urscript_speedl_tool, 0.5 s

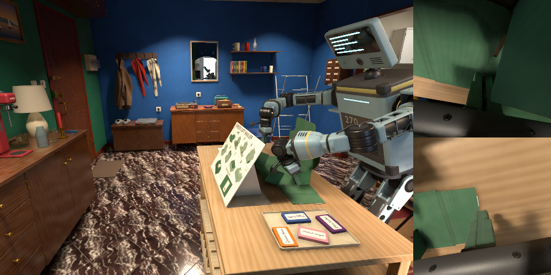R 371 450 1398, 0 100 0, -10 0 99, 0. L 437 512 992, 48 88 4, -8 0 100, 3. Base. Camera 1351, 0 28 96, 100 1 0

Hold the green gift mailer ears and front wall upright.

speedl(in_tool([0.049, -0.129, -0.092, 0.02, -0.17, 0.05]), a=5) # right
rq_move(206) # right
speedl(in_tool([-0.005, 0.002, 0.005, 0.04, 0.39, 0.12]), a=5) # left
rq_move(247) # left
set_base([0.000, 0.000, 0.000])
